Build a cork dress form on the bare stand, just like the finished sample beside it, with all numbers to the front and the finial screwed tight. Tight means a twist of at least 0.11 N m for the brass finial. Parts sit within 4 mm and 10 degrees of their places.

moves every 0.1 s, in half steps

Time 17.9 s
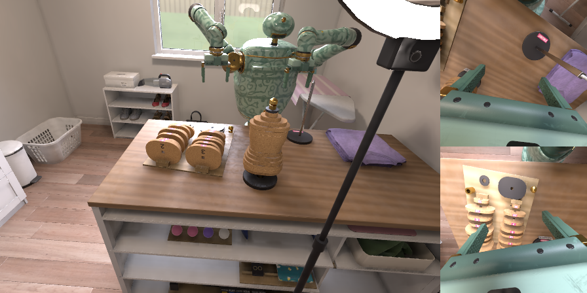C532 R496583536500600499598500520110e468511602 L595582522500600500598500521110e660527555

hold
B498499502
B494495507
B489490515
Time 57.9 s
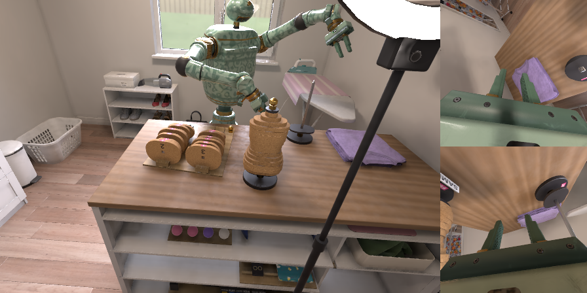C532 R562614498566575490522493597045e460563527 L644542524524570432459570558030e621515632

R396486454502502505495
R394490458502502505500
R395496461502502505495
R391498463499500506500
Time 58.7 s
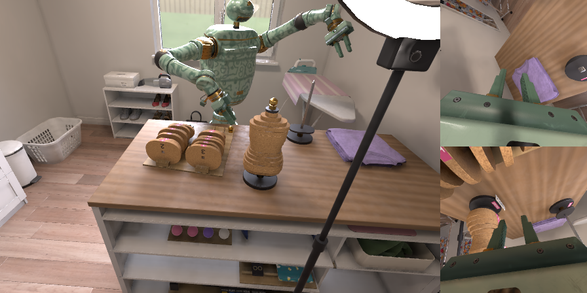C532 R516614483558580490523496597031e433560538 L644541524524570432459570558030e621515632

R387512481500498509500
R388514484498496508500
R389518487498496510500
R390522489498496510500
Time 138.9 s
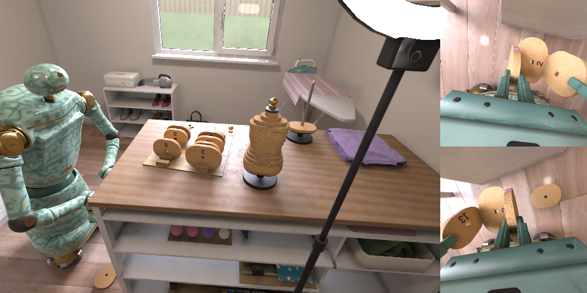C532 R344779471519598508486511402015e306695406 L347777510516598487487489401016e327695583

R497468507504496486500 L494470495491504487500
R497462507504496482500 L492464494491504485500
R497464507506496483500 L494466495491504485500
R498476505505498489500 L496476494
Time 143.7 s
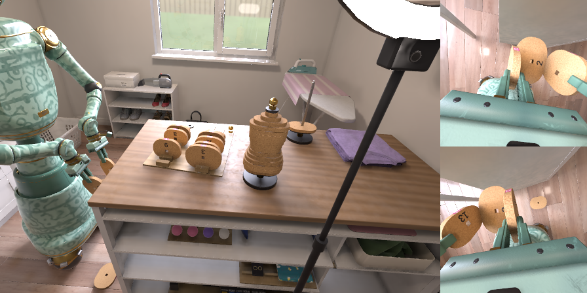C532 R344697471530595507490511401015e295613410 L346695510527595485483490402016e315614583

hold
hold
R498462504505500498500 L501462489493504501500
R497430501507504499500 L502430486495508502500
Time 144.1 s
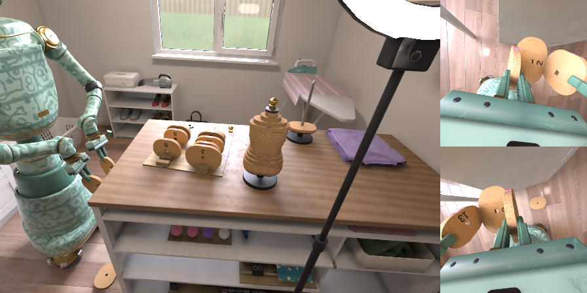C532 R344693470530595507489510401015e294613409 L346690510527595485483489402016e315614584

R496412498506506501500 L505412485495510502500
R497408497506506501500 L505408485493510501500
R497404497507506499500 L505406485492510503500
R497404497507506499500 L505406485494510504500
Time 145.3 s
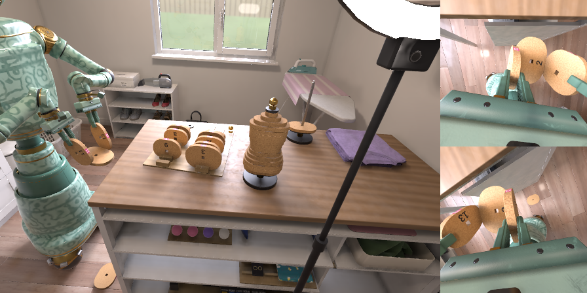C532 R342636465529596503471511405015e303601397 L351634503521596481466489407016e336597585

R498406495505508498500e542460491 L506408483495512502500
R502410496505510498500e546450490 L513410482495514502500
R511418494505514498500e546444490 L528418478496518505500
R521432492506520501500 L545432474496524505500
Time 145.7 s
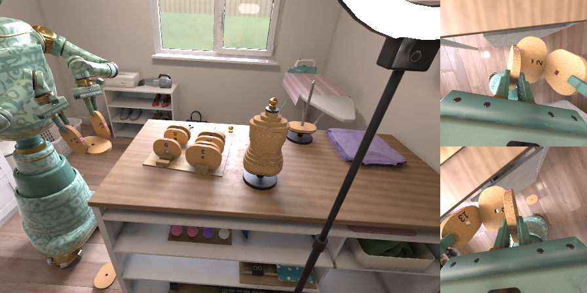C532 R343619463528596500461511408015e314590395 L356617500518596480457490410016e346585581

R531452490506524501500 L558452469494528504500e514486478
R537470491505526498500 L568470467494530504500e506500472
R541484492506528496500 L570484466495532502500e504506467
R543492493506528496500 L570494468495530502500e503506464
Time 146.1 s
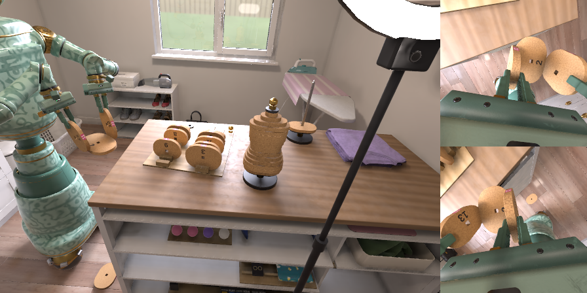C532 R351615461526596495443511418015e320581395 L371612494512597477439489421016e349582574

R543498493504526495500 L568500467495528502500e503508460
R544498496504524495500 L566500466497528503500e506502454
R544498496503524497500 L563500467497528503500e506498448
R544498496503526497500 L564500466497528503500
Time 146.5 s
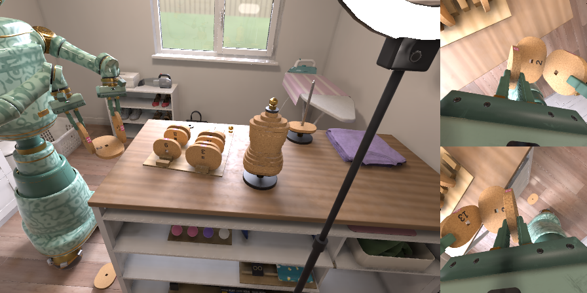C532 R360616459524597491429511431015e323580398 L386613488506597476426488434016e351582564

R546500497504526495500 L567500465495528502500
R546500497504526495500 L565500464497528501500
R544498496504524495500 L560500466497528501500
R539498496504520495500 L552500469497524501500
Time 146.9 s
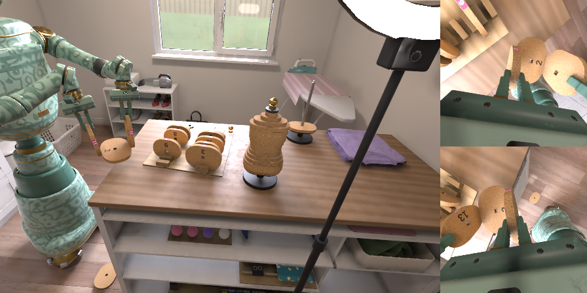C532 R370617458521597487417511446015e326579401 L401614481501597476414488450016e353576549

R525498498502512495500 L529498480497514503500
hold
hold
R501494503
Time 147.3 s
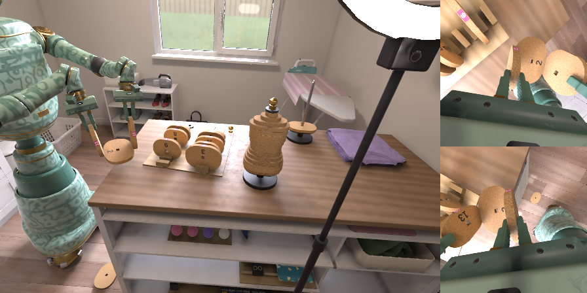C532 R372617458521597486415512449015e327578402 L404614480500597476413488453016e353573544

L495498498497502503500
hold
hold
hold
R499514502 L495514498
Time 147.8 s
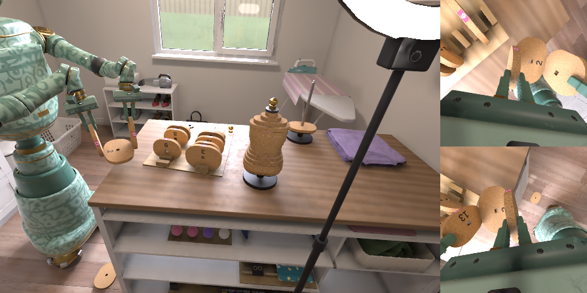C532 R372617458521597486415512449015e327578402 L404614479501597475413489453016e353573544

R501532503e482540505 L495532498
R501540503e479546508 L495542498
R501538503 L495540498
R499532502 L495532498
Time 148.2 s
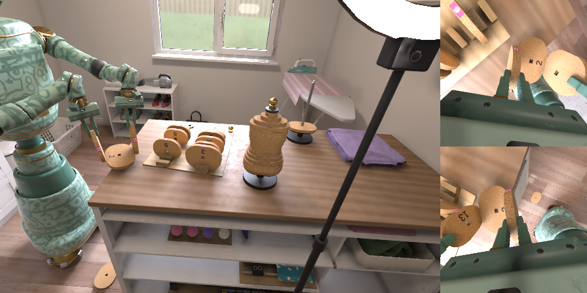C532 R372625458521597486415511449015e324585404 L404623480501597476413489453016e352576543

R499524502 L495524498
R499518502 L495516498
R499514502 L496514498
R489508495 L505508504
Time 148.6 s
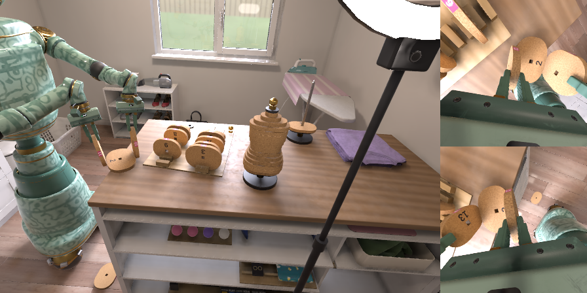C532 R372630458522597486415512449015e322589405 L404627480500597475413488453016e351578543

R478500490 L514500508
R472494485 L521496512
R472490485 L524494515
R484474491 L512486521500494500500
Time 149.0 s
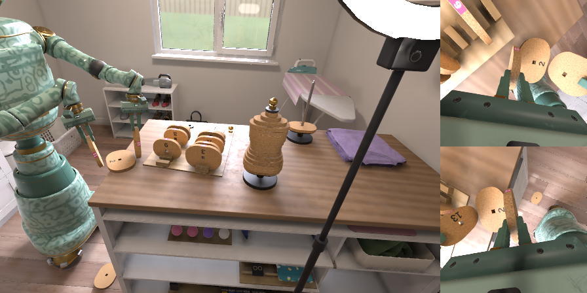C532 R367629455524596488415514449015e319589400 L408628482498597474413486454015e352575541

R495458496 L500482524500484500500
R508456486501494503500 L491488533502476501500
R520464472501486503500 L486498540503470503500
R532482455502482501500 L484502543503466503500
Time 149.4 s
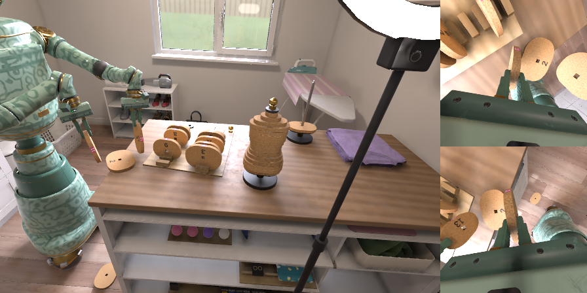C532 R369621452523597489418513445015e320583397 L407625489502597475421486440015e352579550

R538496447502478501500e475514482 L484504543503466503500
R538502445502476501500 L484504543503466503500
R538502445502476501500 L485504542503466503500
R539500443502476501500 L488504536501472503500
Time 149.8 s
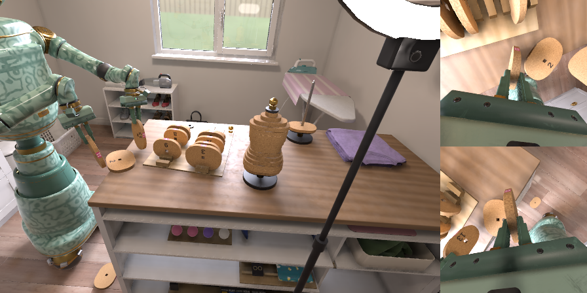C532 R377621440523597495428513432015e315586393 L404626498507597478440486421015e350584561

R539502443502476501500 L491502529501478503500
R537510449502478501500 L493500516501488503500
R532520455500482500500 L498500505
R521532468501488498500
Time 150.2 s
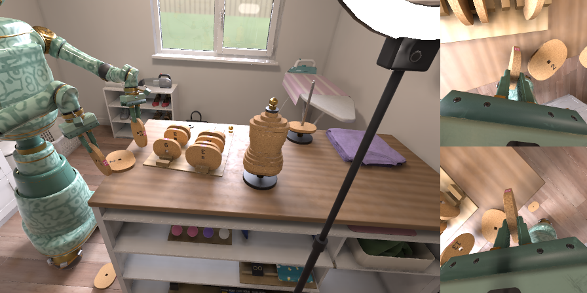C532 R385624429521598500440513421015e313586392 L402627502507598479448486416015e349585565

R512538483501492498500
R505528494
hold
hold
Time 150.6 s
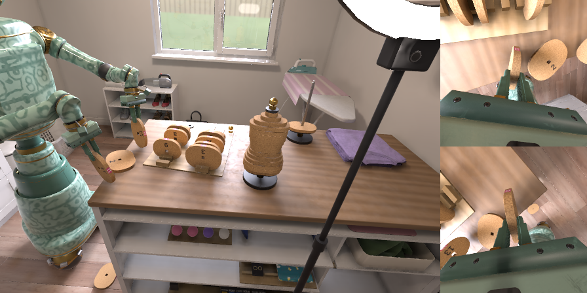C532 R387629427522598501443514419015e312589392 L402627501507598479448486416015e349585565

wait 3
R499498502
hold
R499498502
hold
hold
R498498504 L498498504
R500498509500498500500 L498498510500498500500 B501499497
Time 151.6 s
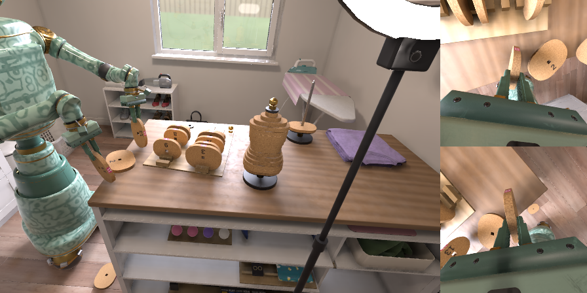C532 R387629427522598501442514419015e312589392 L402627502507598479448486416015e349585565

R502498519 L495498520500496500500 B502497494
R504498524500496500500 L495500526500496500500 B502495492
R506498531500496500500 L495500535500496500500 B503494489
R508498541500494500500 L492498542500494500500 B504493486
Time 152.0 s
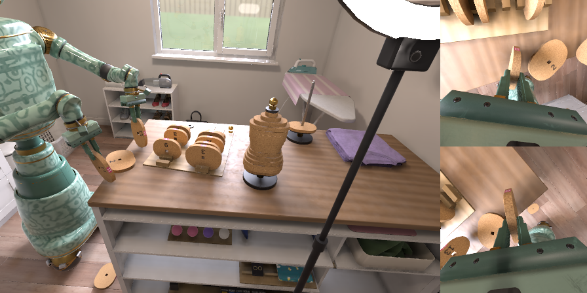C532 R387629427522598501443514419015e313589392 L402627502508598479448486415015e351586566

R510500546500494500500 L492500551500494500500 B505492484
R509500552500492500500 L491500558500494500500 B505491482
R509498557501492498500 L490498561500492500500 B506489480
R509498561501492498500 L488498565502492501500 B506488479
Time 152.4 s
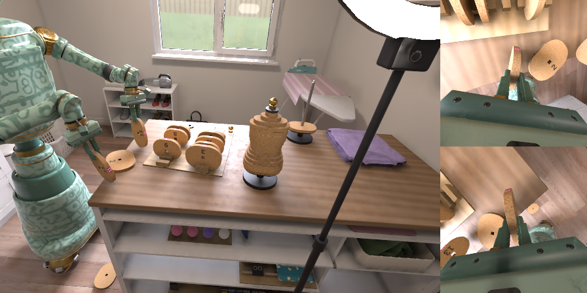C532 R387629427522598501443513419015e313590391 L402627502508597479448486415015e353587568

R512498565500490500500e527506543 L488500569502490501500 B506488477
R513498568500490500500e528506546 L489500572499490502500 B506488477
R511498567500490500500 L489498572499492502500 B507488477
R511498567500492500500 L487500571500492500500 B507488477
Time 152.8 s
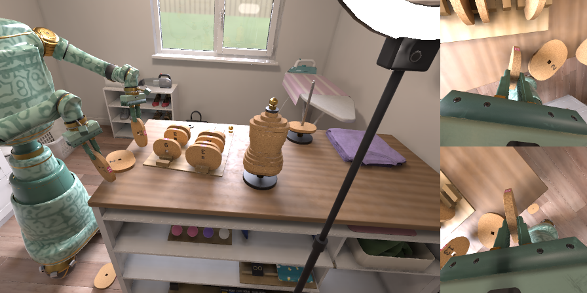C532 R387629428522598501443513419015e314590391 L402627502508597479449486415015e355587570

R512498565501492498500 L488500569502490501500 B506488477
R511498562501492498500 L489500568500492500500 B506488478
R508498559500492500500 L488498565500492500500 B506489479
R510498555500492500500 L490500559500492500500 B506490481
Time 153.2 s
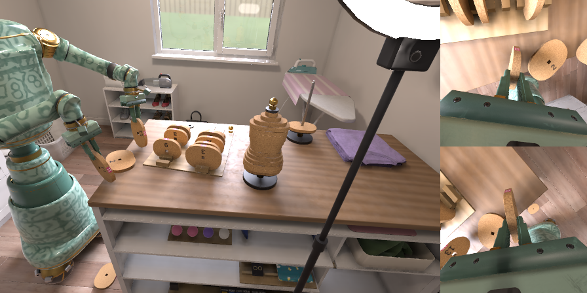C532 R387629427522598501442514419015e314590390 L402627502508597479448486415015e357585572

R510498551500492500500 L493500554500494500500 B505491482
R507498543500494500500 L493500545502494501500 B504492485
R504498535501496498500 L491498538 B504494487
R505498528501496498500 L493498530499496502500 B503495490
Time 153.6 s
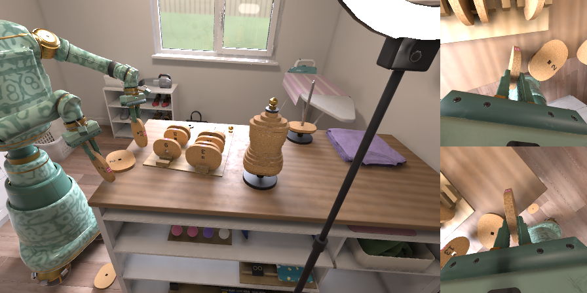C532 R387629427522598501442514419015e314590390 L402627502508598480448487415015e358582572

R504500520 L497498521 B502496493
R501500512500498500500 L498498514500498500500 B501498496
R499498506
hold
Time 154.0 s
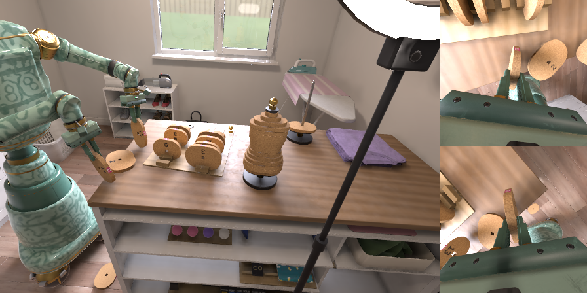C532 R387629427522598501443514419015e314589390 L402627501508598480448486415015e358581572

hold
hold
R483482499 L482482501
R463466499500498500500 L463466503
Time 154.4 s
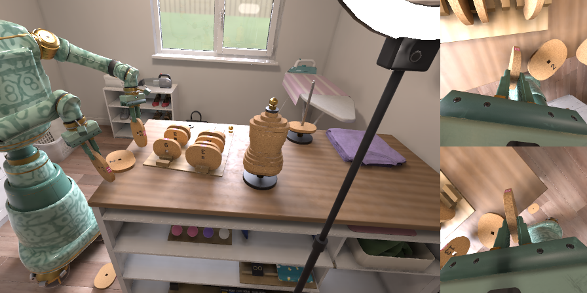C532 R386628427522597501443514419015e313589389 L401626502508598479448486415015e357581573

R438464487500492500500 L437466502500498500500
R417474475500488500500 L416474497500496500500
R404488465499484502500 L400486494499494502500
R399500461499480502500 L394494491501494503500
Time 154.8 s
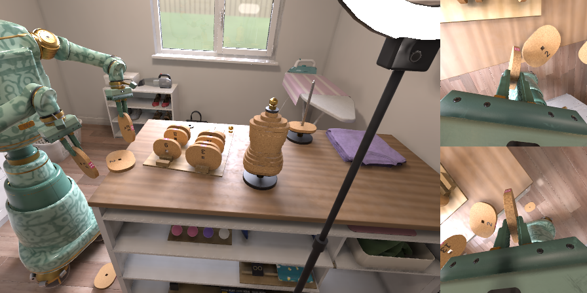C532 R370622423523597503449515415015e305590376 L385620501509597479451486414015e355576579

R401520461499478502500 L394508487501492503500
R407538464499478502500e411530455 L397524479499492502500
R414556467501480503500e406538470 L409542469499490502500
R422570469501482503500 L421554462499490502500
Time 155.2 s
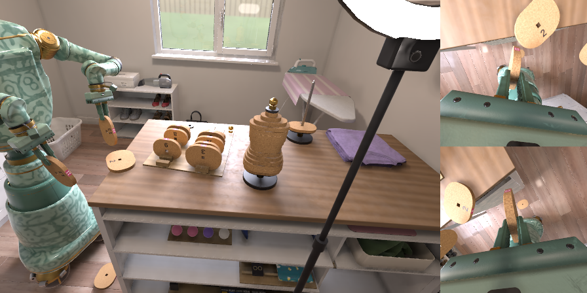C532 R351629415522597507463515408015e286596366 L364625497510597480457486411015e353580579

R430580470499482502500 L428564456499490502500
R438584476499482502500 L432568456500490500500
R449590481499486502500 L440576457500490500500e466578454
R463598485500490500500 L450582460500490500500
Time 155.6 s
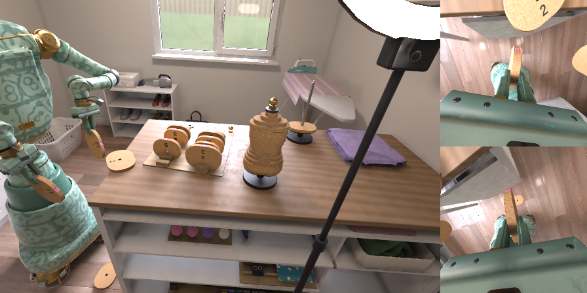C532 R338648409520598509475514404015e267602364 L350640487511598481463486408015e349596569

R480604491500492500500 L461590465500490500500
R492606494499494502500 L473596468498492499500
R499606497501496503500 L486600474498494499500
R501606498 L495602478498496499500
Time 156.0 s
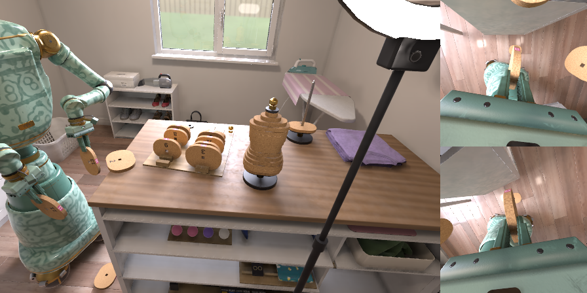C532 R335671408517598510479514403015e262607368 L344660480512598482469486406015e340607562

R501606498500498500500e499528537 L497604477499496502500
R501606498500498500500e506528540 L499604478499494502500
R503606499500498500500e515526540 L498604479500494500500
R503606499500496500500e525524542 L499604482500494500500
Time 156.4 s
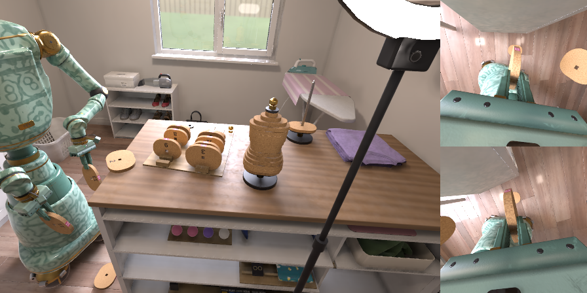C532 R335694407516598511481514403015e263613376 L343683475512598483473486405015e335613555

R503606499499496502500e532522545 L499604484499492502500
R503602497e540520551 L499604484498490504500
R503590497500498500500 L500602485500492504500
R503574499502498501500 L500596487501492503500
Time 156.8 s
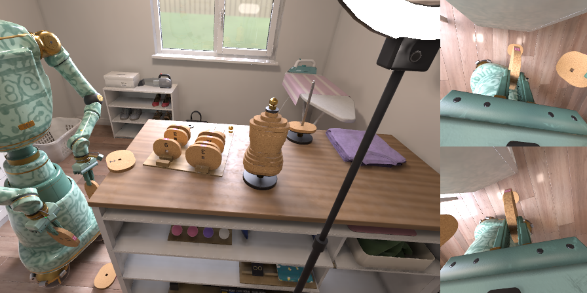C532 R334716407515598511484514402015e271617387 L342705471510598483479486403015e331618544

R502542501 L501582489501492503500
L502560492499492502500
R502500501 L503532497
hold
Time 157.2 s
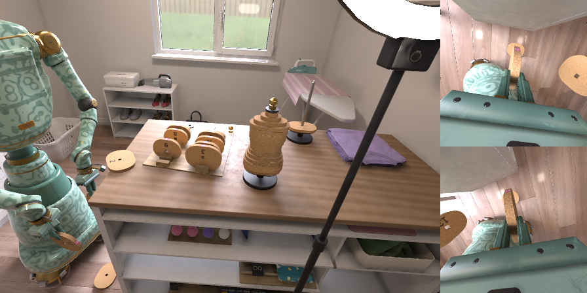C532 R335721407514598512484514402015e275617391 L342719469510598484484486402015e328621535

hold
R500498500
L500500500
R498502499 L500504500
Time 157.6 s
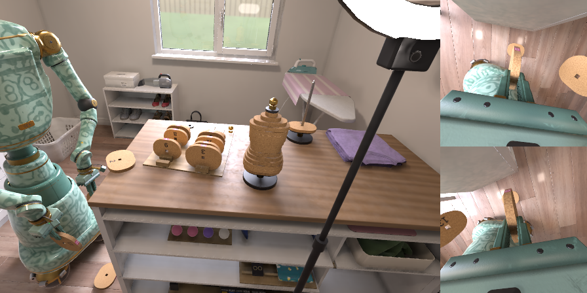C532 R335721407514598512484514402015e275617391 L342719469510598484484486402015e328620535

R497510501e499510497 L500510500e501512498
R499518502e498520495 L498518499e502522501
R500526500e500528491 L499526502502500501500e503530503
R500532500e500534491 L499530502e505534502
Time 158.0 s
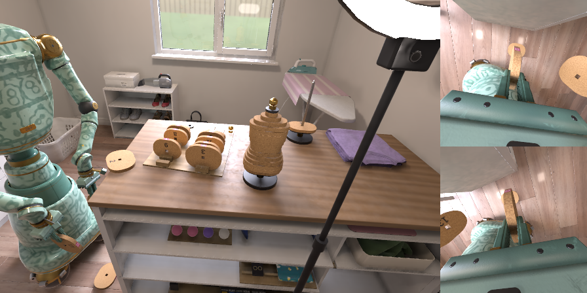C532 R334726407514598512484514402015e275621390 L342724469510598485484486402015e328624534

R499538502e502540492 L500538500e505540502
R500544500e503542493 L500544500e504544500
R500552500e508544497 L498552499e504546495
R498552499e508544497 L497552501e506544496
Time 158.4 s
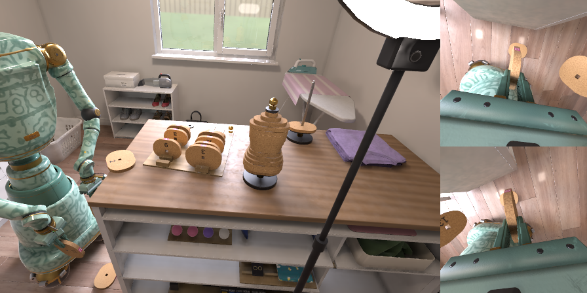C532 R334737407514598512484514402015e276630389 L342734469510598485484487402015e330633534

R497544501e503544493 L497544501e506544501
R500538500e501542489 L499538502e505544504
R498538499e501542489 L500538500e505544504
R500540500e502542492 L500542500499500502500e505544502
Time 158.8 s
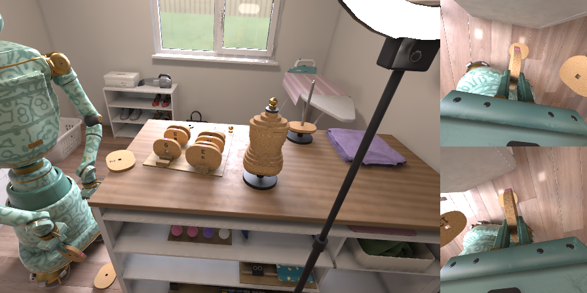C532 R334746407514598512484514402015e277639387 L341743470509598485484486402015e331643534

R499540502e502542492 L500540500e507542503
R499540502e504542491 L499540502e505542502
R497540501499500502500e502542490 L499540502e505542502
R498538499e501542489 L500538500e505544502
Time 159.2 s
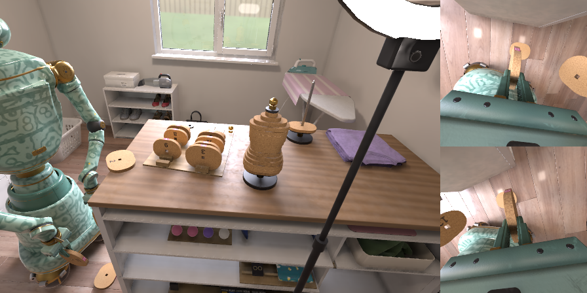C532 R334755407513598512484514402015e277648386 L341752470509598485484486402015e332652535

R501538498e501542487 L500538500e505544502
R500542500e502542490 L500542500e506544501
R499542502e502544490 L500542500e506544501
R500540500e501544489 L498540499e505544502
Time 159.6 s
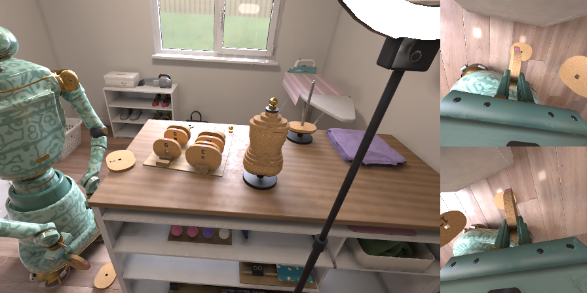C532 R334763407513598512484514402015e278657383 L341761470509598485484486402015e333661535

R500538500e500542487 L499538502e505544504
R497542501e503544488 L500542500e506544501
R498542499e503542488 L500542500e506544501
R500540500502500501500e503542488 L498540499e506544501
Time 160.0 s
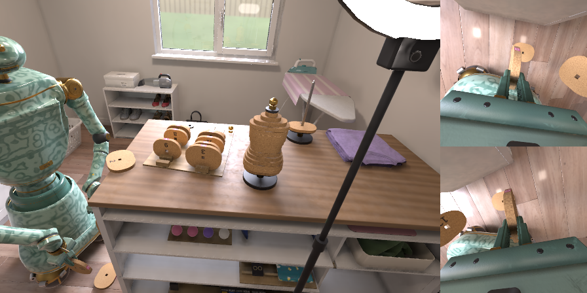C532 R334772407513598512484514402015e278667381 L341770470509598485484486402015e334670535

R500538500e501542487 L499538502e505544502
R500540500e502542490 L500540500e505544502
R500540500e503542488 L499540502e505544502
R499542502e503542488 L500542500e506544501
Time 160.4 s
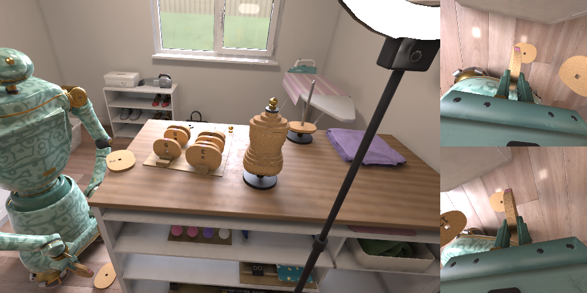C532 R334781407513598512484514402015e279676379 L341778470509598485484486402015e336680536

R499538502e501542487 L500538500e505544502
R500542500e502544490 L500542500e504544500
R501540498e503542488 L499540502e505544502
R500542500e505542489 L500540500e506544501
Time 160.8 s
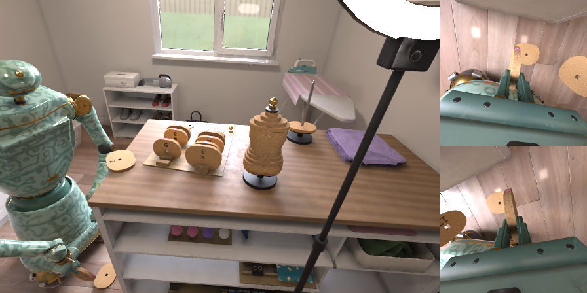C532 R334790407513598512484514402015e280685376 L341787470509598485484486402015e337689536

R500538500e503542488 L500538500e506544501
R500538500e503542488 L500540500e504542500
R500540500e505540489 L500540500e504542500
R500542500e507542490 L501542498e505542498
